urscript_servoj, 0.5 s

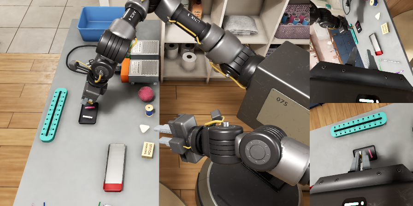R joints -28 122 24 106 -69 -4 -8, 505 -590 876, 34 -34 -87, -73 -69 -1, 7. L joints 124 0 -98 91 -28 13 -160, 477 -227 1031, 12 -78 -61, 13 62 -77, 26. Torso joints 515. Camera 762 38 1675, -43 -44 -79, -72 70 0
servoj([-0.4870, 2.1329, 0.4122, 1.8530, -1.1959, -0.0704, -0.1432]) # right
rq_move(238) # right
servoj([2.1623, -0.0008, -1.7086, 1.5874, -0.4918, 0.2250, -2.7941]) # left
rq_move(195) # left
set_torso([0.515])

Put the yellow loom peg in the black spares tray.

servoj([-0.5258, 2.1187, 0.3902, 1.8634, -1.1685, -0.1420, -0.1256]) # right
rq_move(255) # right
